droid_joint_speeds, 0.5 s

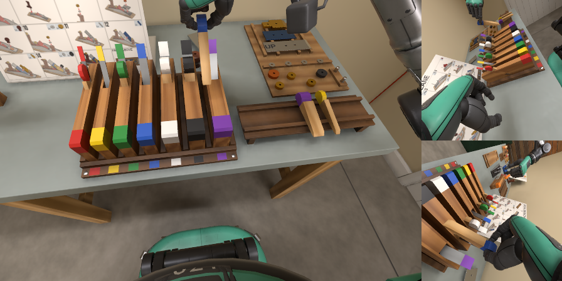R joints 74 40 -42 119 72 -78 -36, 518 -49 999, 55 -1 -83, 1 100 -1, 5, tips 15 33 124, 16 60 125, 6 45 63, -10 43 56, -22 42 50. L joints 60 81 -29 92 117 -90 -58, 469 397 970, 1 0 -100, -33 94 0, 18, tips 15 -24 125, 15 -70 126, 7 -43 74, -10 -40 66, -21 -39 60. Torso joints 172. Base. Camera 167 -11 1196, 48 -9 -87, -14 -99 3

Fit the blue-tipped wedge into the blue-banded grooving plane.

[0.14, -0.54, -0.42, -0.20, -0.84, 0.22, 0.17, 1.00, 0.000, 0.000, 0.000, 0.000, 0.000, 0.000, 0.000, 0.000, 0.000, 0.000, 0.000, 0.000, 0.000, 0.000, 0.000, 0.00, 0.00, 0.00, 0.00, 0.00, 0.00, 0.00, 0.81, 0.000, 0.000, 0.000, 0.000, 0.000, 0.000, 0.000, 0.000, 0.000, 0.000, 0.000, 0.000, 0.000, 0.000, 0.000, 0.000, 0.000, 0.000, 0.000]
